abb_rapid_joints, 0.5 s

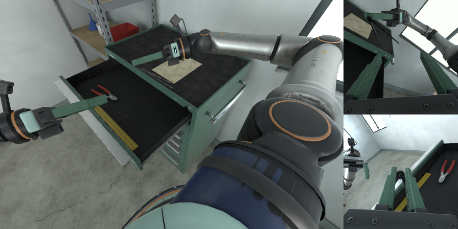R joints 85 91 -92 108 -12 38 -53, 469 -281 266, 56 80 -20, 62 -57 -53, 17. L joints 44 11 -36 96 -74 68 -6, 388 -110 274, -25 -97 -9, -71 12 69, 80. Torso joints 374. Camera 92 -54 535, 43 -44 -79, -72 -69 0
T_ROB_R: MoveAbsJ [84.8,91.2,-91.9,108.0,-12.4,37.7,-53.0], vmax, fine, tool0;
T_ROB_R: g_MoveTo 16.8;
T_ROB_L: MoveAbsJ [43.7,11.0,-36.0,96.4,-74.4,67.6,-6.4], vmax, fine, tool0;
T_ROB_L: g_MoveTo 80.0;
Set_torso [373.9];

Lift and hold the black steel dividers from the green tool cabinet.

T_ROB_R: MoveAbsJ [84.0,94.7,-92.7,123.5,10.1,30.3,-60.1], vmax, fine, tool0;
T_ROB_R: g_MoveTo 0.0;
T_ROB_L: MoveAbsJ [41.9,-1.2,-36.0,79.3,-66.5,69.8,-21.6], vmax, fine, tool0;
